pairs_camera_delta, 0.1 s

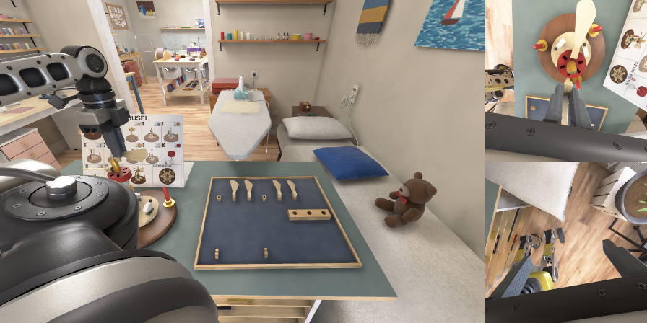R 405 162 -91, 0 83 56, 64 43 -63, 110. L -328 -28 505, 0 85 53, 6 -53 85, 11. Base. Head 50 34. Camera 538, 0 -83 -56

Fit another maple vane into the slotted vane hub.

R: position x=+0 y=+0 z=+0 | L: position x=+0 y=+18 z=+12 rotation rx=+0.1 ry=-0.1 rz=+0.1 grip=-11 | base forward=+0 left=+0 turn_left=+0.0
